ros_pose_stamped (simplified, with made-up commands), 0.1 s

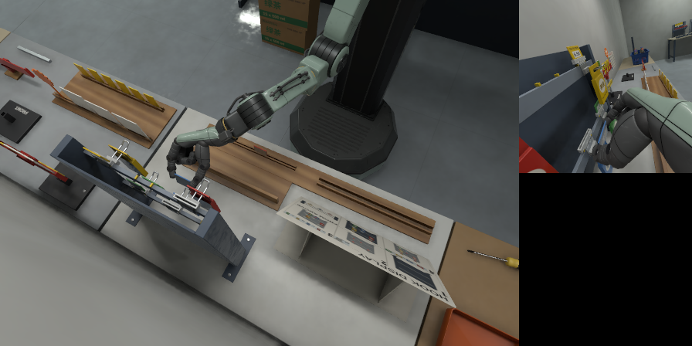R 838 -180 243, 79 3 -62, 5 -100 1, 28, tips 20 23 148, 20 87 150, 8 54 76, -13 52 68. Base. Camera 972 217 997, -30 -28 -91, -53 85 -8
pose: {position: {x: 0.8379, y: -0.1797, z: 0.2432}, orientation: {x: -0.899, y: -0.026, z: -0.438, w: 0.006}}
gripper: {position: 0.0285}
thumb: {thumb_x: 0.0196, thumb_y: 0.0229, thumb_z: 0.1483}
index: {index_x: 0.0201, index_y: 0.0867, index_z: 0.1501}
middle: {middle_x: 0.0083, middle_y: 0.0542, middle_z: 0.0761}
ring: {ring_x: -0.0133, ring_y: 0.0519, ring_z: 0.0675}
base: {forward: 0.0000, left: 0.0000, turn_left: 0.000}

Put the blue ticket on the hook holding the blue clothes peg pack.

pose: {position: {x: 0.8536, y: -0.1850, z: 0.2441}, orientation: {x: -0.898, y: -0.026, z: -0.439, w: 0.006}}
gripper: {position: 0.0134}
thumb: {thumb_x: 0.0206, thumb_y: 0.0359, thumb_z: 0.1462}
index: {index_x: 0.0216, index_y: 0.0741, index_z: 0.1479}
middle: {middle_x: 0.0083, middle_y: 0.0535, middle_z: 0.0756}
ring: {ring_x: -0.0133, ring_y: 0.0520, ring_z: 0.0676}
base: {forward: 0.0001, left: 0.0000, turn_left: 0.000}
